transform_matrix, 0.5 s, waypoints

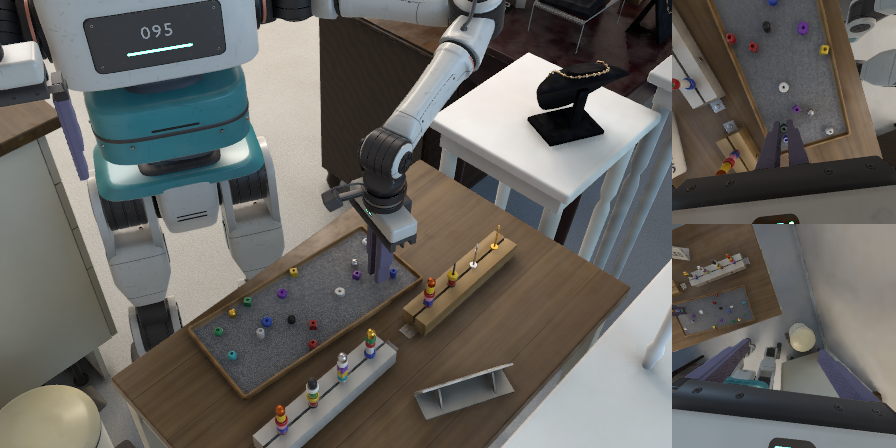R 426 -200 384, 0 0 -100, 0 -100 0, 128. L 418 275 36, 0 0 -100, -98 -19 0, 11. Camera 1153 -35 966, -66 21 -72, 30 95 0
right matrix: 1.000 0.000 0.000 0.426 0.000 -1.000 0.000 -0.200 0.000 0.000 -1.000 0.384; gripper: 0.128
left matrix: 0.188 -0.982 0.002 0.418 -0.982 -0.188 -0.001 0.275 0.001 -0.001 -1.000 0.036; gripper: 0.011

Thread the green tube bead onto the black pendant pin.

right matrix: 1.000 -0.001 0.000 0.425 -0.001 -1.000 0.000 -0.200 0.000 0.000 -1.000 0.384
left matrix: 0.436 -0.900 -0.002 0.453 -0.900 -0.436 0.000 0.335 -0.001 0.002 -1.000 0.105; gripper: 0.008
